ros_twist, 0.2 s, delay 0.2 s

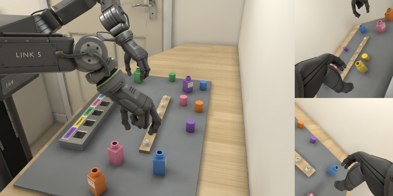R 630 -215 145, -1 0 -100, 100 6 -1, 43, tips 13 12 105, 20 67 105, 5 67 105, -8 34 55, -18 33 50. L 523 87 129, -1 1 -100, -94 35 1, 43, tips 13 -12 105, 20 -67 105, 5 -67 105, -9 -33 56, -18 -33 50. Base. Camera 786 -661 499, -25 83 -51, 96 27 -3

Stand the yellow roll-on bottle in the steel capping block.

right_twist: {linear: {x: 0.031, y: 0.004, z: -0.050}, angular: {x: 0.00, y: 0.00, z: 0.00}}
right_gripper: {position: 0.039}
right_thumb: {thumb_x: -0.005, thumb_y: -0.019, thumb_z: 0.006}
right_index: {index_x: 0.000, index_y: 0.013, index_z: 0.004}
right_middle: {middle_x: 0.000, middle_y: 0.013, middle_z: 0.001}
right_ring: {ring_x: 0.000, ring_y: 0.000, ring_z: 0.000}
right_little: {little_x: 0.000, little_y: 0.000, little_z: 0.000}
left_twist: {linear: {x: 0.013, y: -0.035, z: -0.040}, angular: {x: 0.00, y: -0.05, z: -0.11}}
left_gripper: {position: 0.039}
left_thumb: {thumb_x: -0.005, thumb_y: 0.019, thumb_z: 0.006}
left_index: {index_x: 0.000, index_y: -0.012, index_z: 0.004}
left_middle: {middle_x: 0.000, middle_y: -0.012, middle_z: 0.001}
left_ring: {ring_x: 0.000, ring_y: -0.001, ring_z: 0.006}
left_little: {little_x: 0.000, little_y: 0.000, little_z: 0.000}
cmd_vel: {linear: {x: 0.000, y: 0.000}, angular: {z: 0.00}}
